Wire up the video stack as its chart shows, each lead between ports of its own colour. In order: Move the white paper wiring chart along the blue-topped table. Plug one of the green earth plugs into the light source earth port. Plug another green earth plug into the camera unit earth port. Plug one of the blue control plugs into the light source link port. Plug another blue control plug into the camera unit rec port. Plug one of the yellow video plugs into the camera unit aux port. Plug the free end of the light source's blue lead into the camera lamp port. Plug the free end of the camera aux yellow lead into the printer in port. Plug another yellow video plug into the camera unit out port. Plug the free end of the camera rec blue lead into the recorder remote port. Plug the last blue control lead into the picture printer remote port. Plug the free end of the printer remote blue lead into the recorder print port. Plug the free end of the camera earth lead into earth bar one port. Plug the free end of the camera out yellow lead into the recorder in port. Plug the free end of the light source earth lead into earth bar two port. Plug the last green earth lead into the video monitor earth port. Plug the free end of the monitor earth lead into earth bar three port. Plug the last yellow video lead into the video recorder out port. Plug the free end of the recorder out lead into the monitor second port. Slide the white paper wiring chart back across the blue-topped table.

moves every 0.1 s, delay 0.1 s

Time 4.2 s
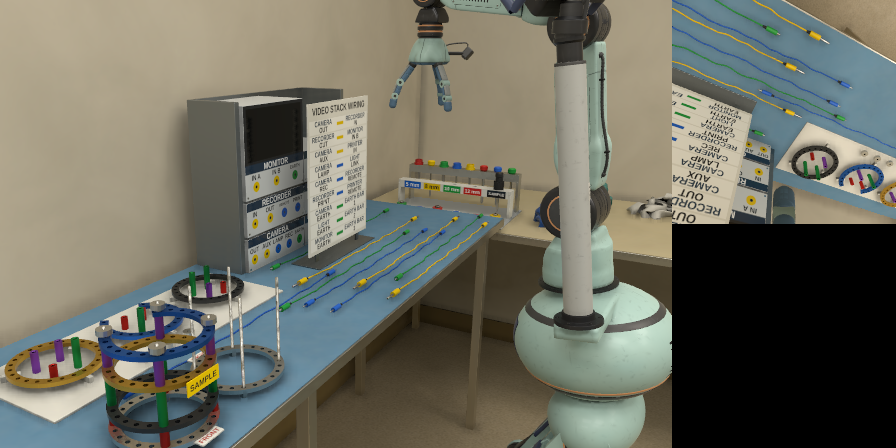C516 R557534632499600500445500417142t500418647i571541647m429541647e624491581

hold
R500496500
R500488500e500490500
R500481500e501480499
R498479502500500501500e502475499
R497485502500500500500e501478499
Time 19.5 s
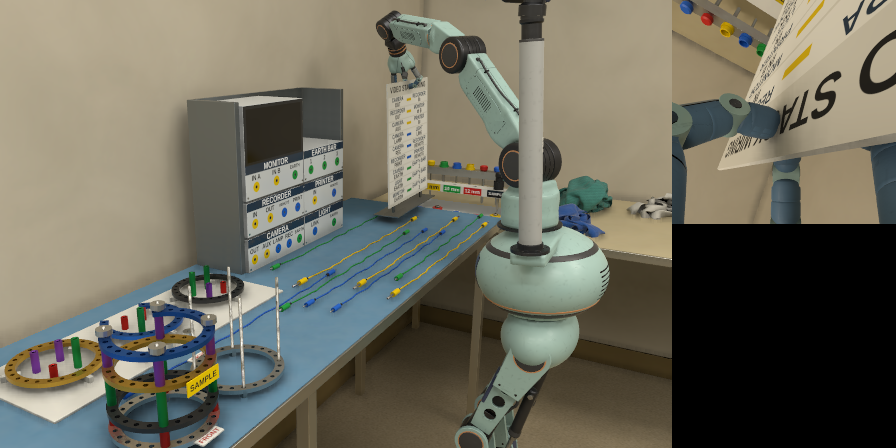C516 R564537812529581551413500549000t500489633i505505632m495505632e591508709

R503502503
R501501500
R500500499
hold
hold
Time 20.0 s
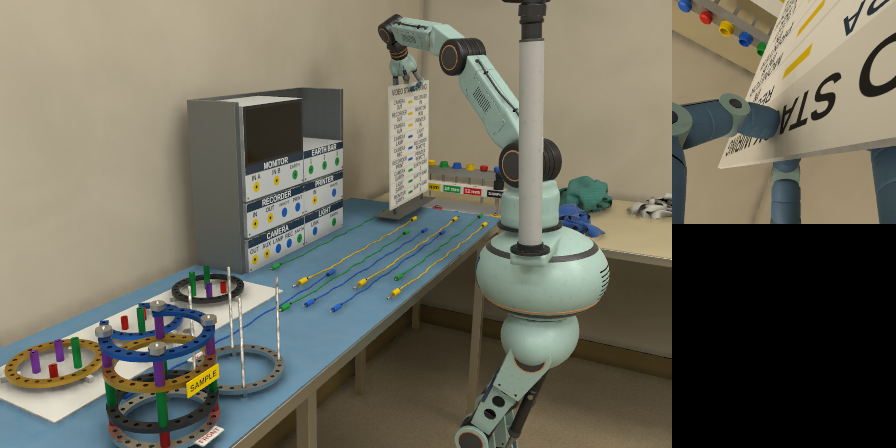C516 R566539815529581551413500549000t500489633i505505632m495505632e591510710

hold
hold
hold
hold
R501497497
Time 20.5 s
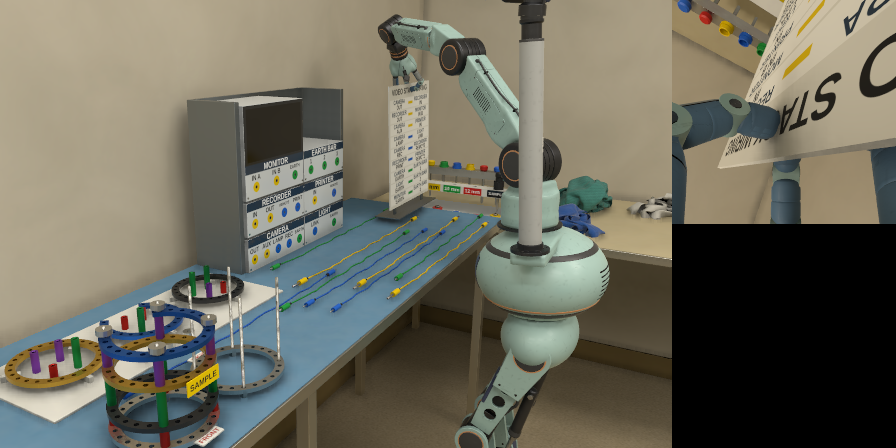C516 R566539815529581551413500549000t500489633i505505632m495505632e591510710

hold
hold
hold
R500499498
R500500498
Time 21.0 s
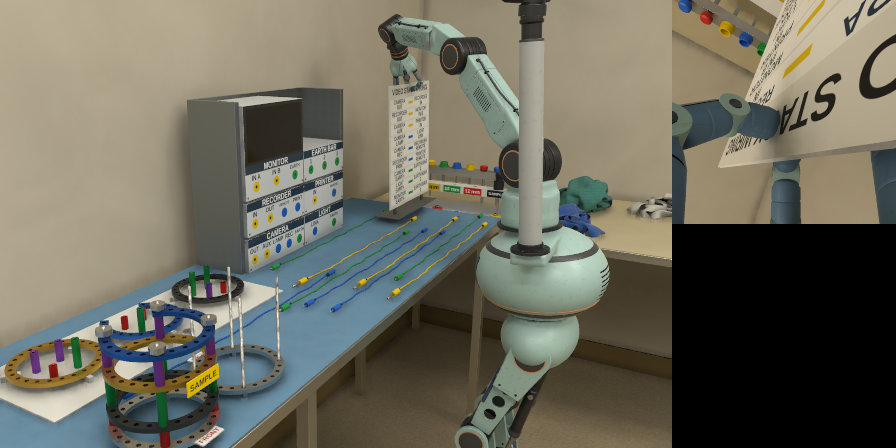C516 R566539814529581551413500549000t500489633i505505632m495505632e592509710

R501501498
R502503498
R504504497
R505503496
R505502495
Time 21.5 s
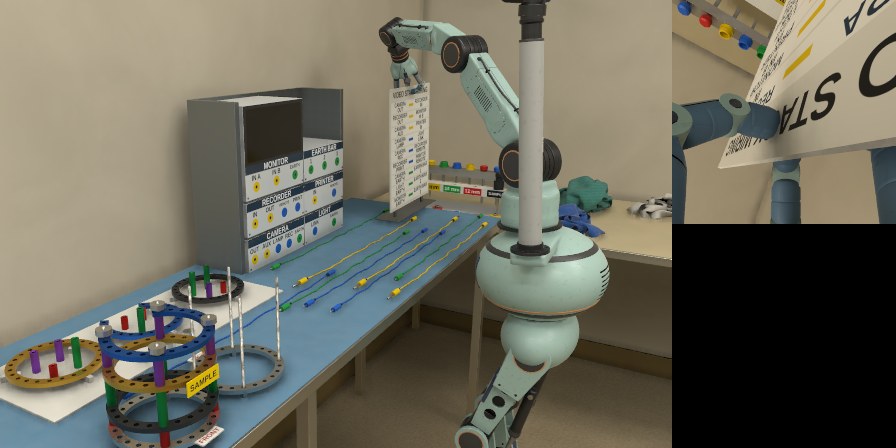C516 R567542814529581551413500549000t500489633i505505632m495505632e592507708

R505502495
R504503495
R504502496
R503502497
R503501497
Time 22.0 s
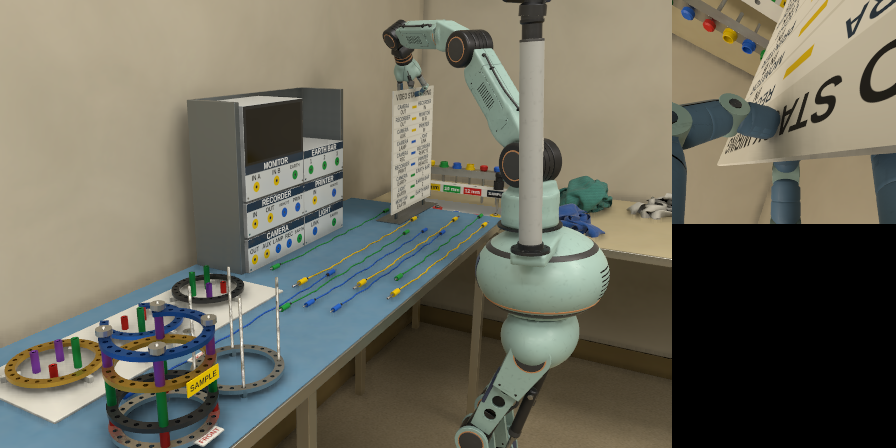C516 R570544812529581552413500549001t500489633i505505632m495505632e595504705

Rt500519484
hold
hold
R499503500t500510493i487492489m513492489
Rt500500501i499500500m501500500
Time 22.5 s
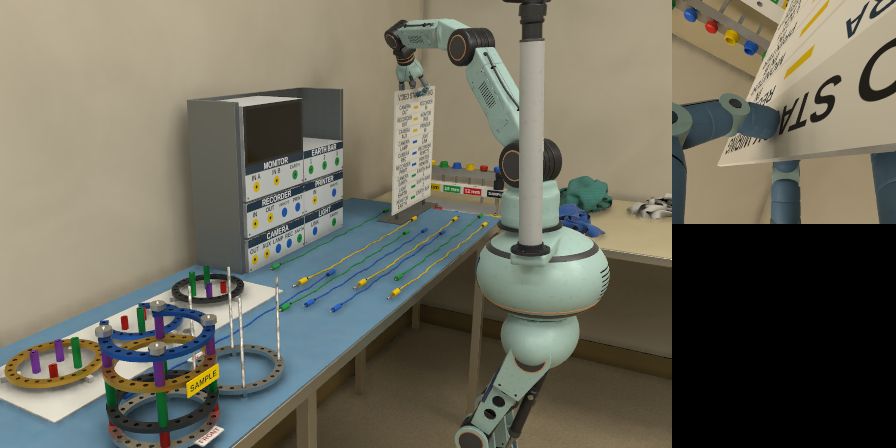C516 R571544812529581551413500549001t500489633i505505632m495504632e595503705

Rt500498500i502501500m498501500
Rt500496500i504502500m497502500
Rt500490499i510505499m490506499
Rt500481501i515508500m484508500
Rt500483500i513507500
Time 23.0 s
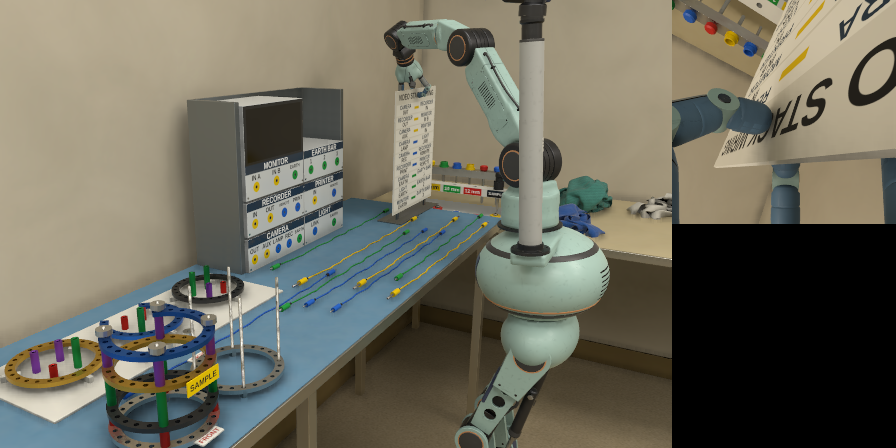C516 R571544811529581551413500549016t500481633i512508632m488508632e595503705

Rt500495499
Rt500503499
hold
Ri501500500
hold
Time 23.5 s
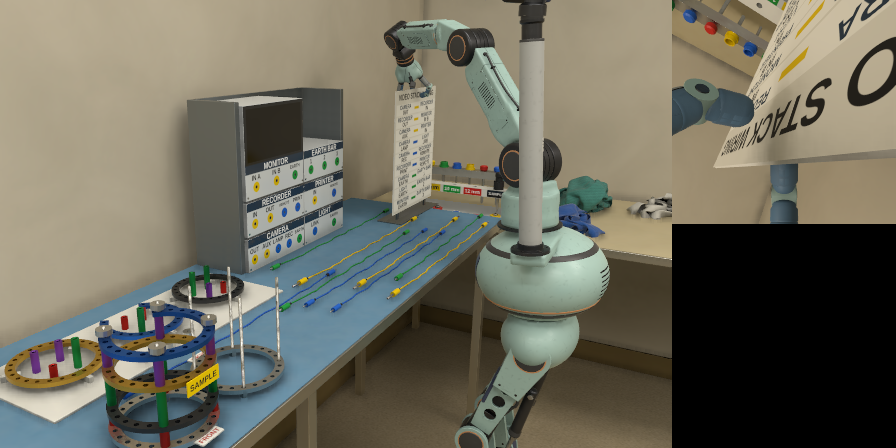C516 R571544812529581551413501549038t500473633i523514632m477513633e595503705

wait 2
R499500500
hold
R499499501
R499497501
R499493501
R498487501
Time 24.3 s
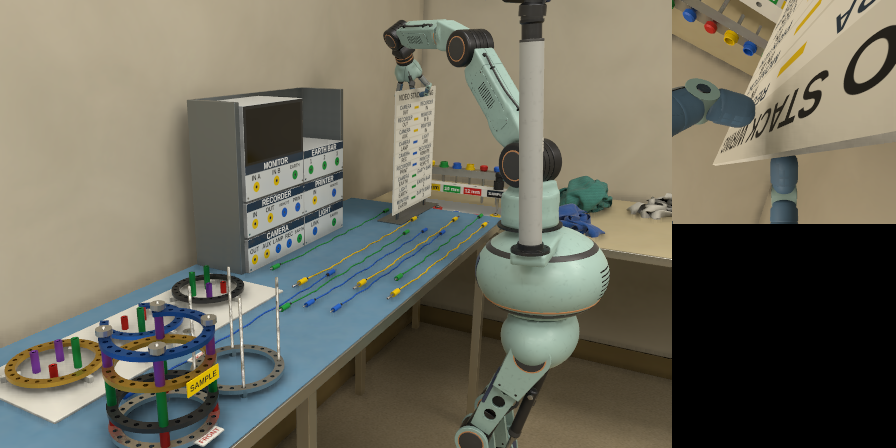C516 R570543812529581551413500549038t500473633i523514632m477513633e595504705

R499481501
R499476501
R499472501
R499471501
R500479501
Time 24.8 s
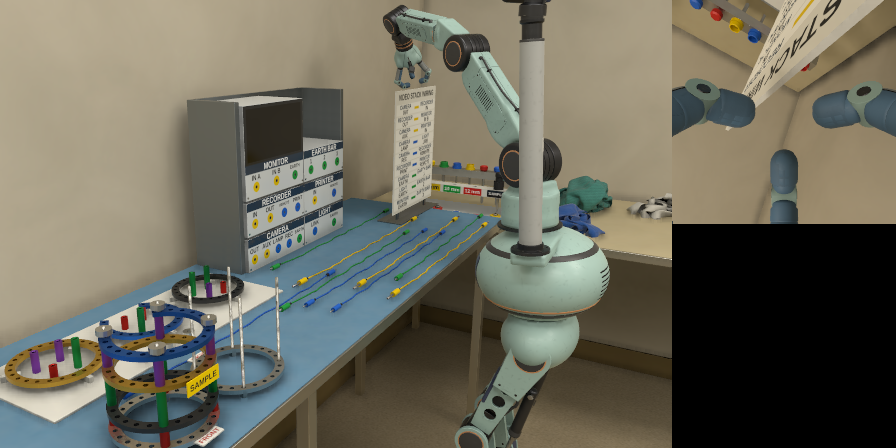C516 R569531812529581551413500549038t500473633i523514632m477513633e593507708

R500491500
hold
hold
hold
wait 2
R500500501
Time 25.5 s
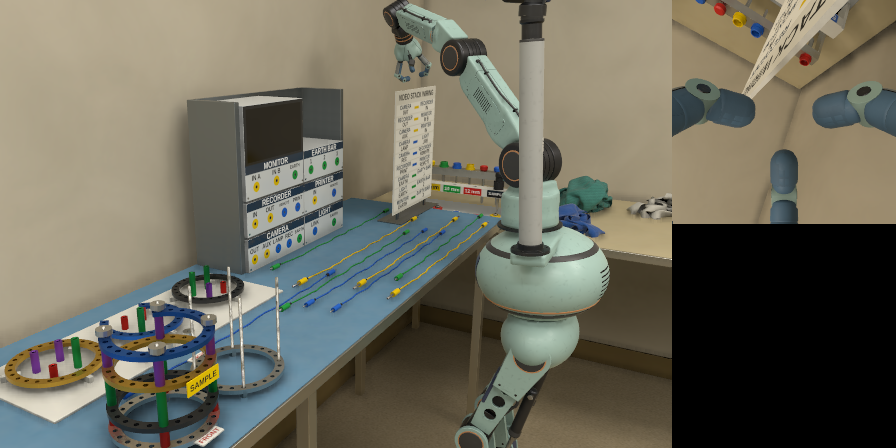C516 R569527812529581551413501549038t500473633i523514632m477513633e592510711

hold
hold
hold
R510497495499500500500t500505500i496497500m504497500
R521492488
R533486480499500500500t500504500i496497500m504498500
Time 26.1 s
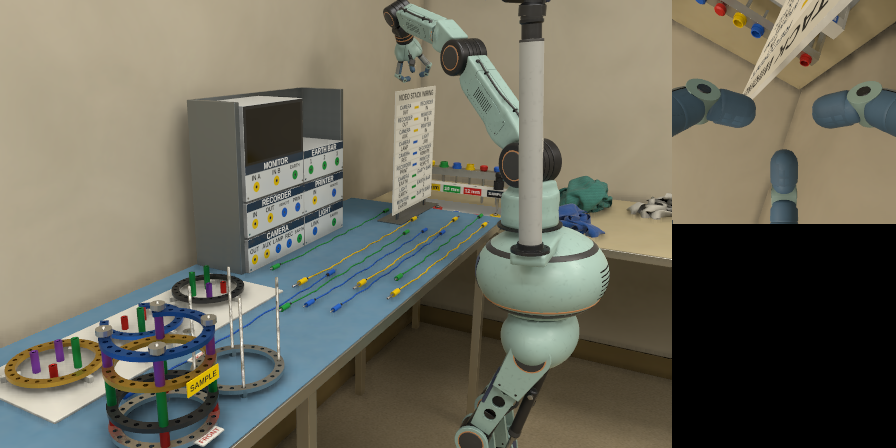C516 R571527812529581551413501549036t500474633i522513632m478513633e593509710

R538485473498501501500t500503500i496498500m504498500
R533489462498508505500t500503500i496498500m504498500
R522497452497515509500t500503500
R498509448495523512500t500500499i499499499m501499499
R476519449493529513500t500502498i496498497m504498497
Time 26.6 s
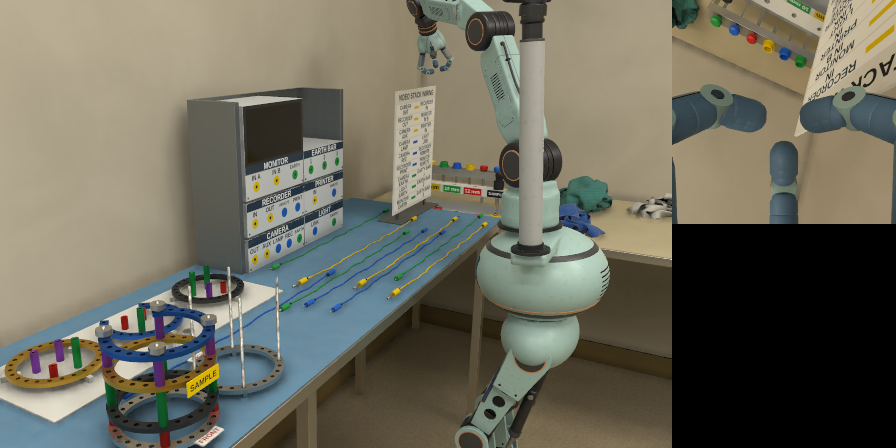C516 R587521794529585545419496559023t500480633i516509633m484509633e606491690

R462525450491531511500t500500499i499499499m501499499
R459526453490528508500t500503499i496498498m504498498
R456525451489523506500t500504498i494497497m506497497
R456521450488516505500t500505498i494497497m507496497
R455517450488508505500t500499502i504502503m497502503
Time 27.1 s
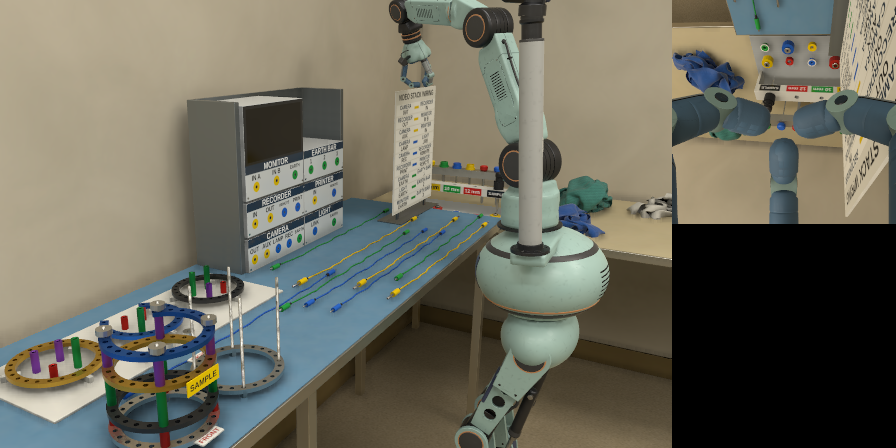C516 R569534766528594517459496591014t500483631i512507630m488507630e602491686

R454515450488501506500i506503504
R454513449487495508500
R453510448487490510500
R452507448487485512500
R453505449487481514500
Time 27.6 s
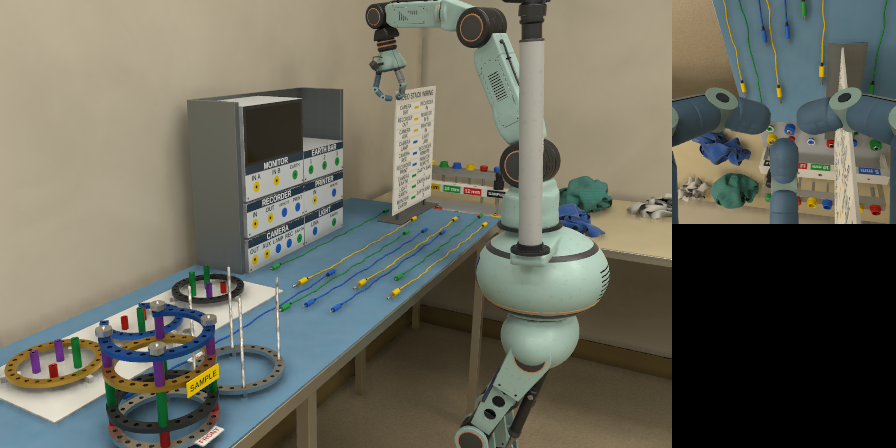C516 R545542737517598496457511590019t500482632i515509632m485509633e597490681

R454505451489480516500
R453505450490480518500
R452505449491482519500
R453505451492484520500
R453506451494487522500
